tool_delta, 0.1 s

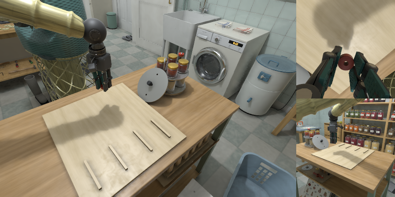R -186 425 584, 0 100 0, -92 0 39, 27. Base. Camera 565, 2 65 76, 100 -3 0

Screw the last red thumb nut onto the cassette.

R469474486500500482494 B500500500
